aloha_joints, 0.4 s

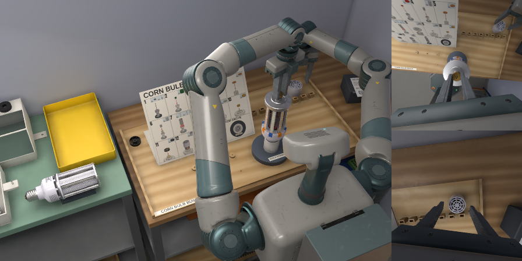R joints 96 41 -101 60 -83 87 -146, 748 -419 81, 0 0 -100, -27 -96 0, 81. L joints 130 -7 -102 77 133 -86 91, 496 -166 330, -1 1 -100, 23 -97 -1, 23. Torso joints 571. Base. Camera -465 514 1468, 61 -23 -76, -38 -93 -2
[2.274, -0.117, -1.775, 1.338, 2.323, -1.506, 1.582, 0.18, 1.680, 0.708, -1.756, 1.044, -1.444, 1.511, -2.545, 0.63, 0.571, 0.000, 0.000, 0.000]

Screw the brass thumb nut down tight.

[2.134, -0.107, -1.581, 1.328, 2.134, -1.646, 0.539, 0.10, 1.679, 0.707, -1.756, 1.039, -1.443, 1.511, -2.549, 0.63, 0.571, 0.000, 0.000, 0.000]
